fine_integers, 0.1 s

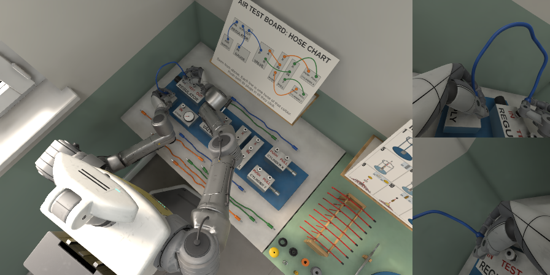R 661 295 817, -30 91 -30, 95 29 -7, 0, tips 18 40 121, 19 62 123, 7 49 68, -11 47 60. L 564 315 793, 83 2 -55, 3 -100 1, 0, tips 19 -45 120, 20 -55 121, 7 -49 67, -11 -47 60. Base. Camera 182 -265 2036, 22 23 -95, 56 -83 -7
66122,29512,81743,-12093,-15404,-7967,0,1804,3990,12078,1888,6191,12340,706,4869,6773,-1083,4711,6026,56379,31541,79272,-27641,-529,-14870,0,1892,-4505,12037,2006,-5530,12081,714,-4919,6686,-1078,-4712,6007,0,0,0

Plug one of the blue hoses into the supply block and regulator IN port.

66075,29463,81475,-12153,-15436,-7907,0,1702,6583,10684,2406,3799,10897,708,4790,6790,-1082,4718,6028,56380,31558,79243,-27654,-524,-14854,58,1997,-5972,11360,2315,-4209,11343,711,-4881,6734,-1076,-4640,6039,-1,-6,-3
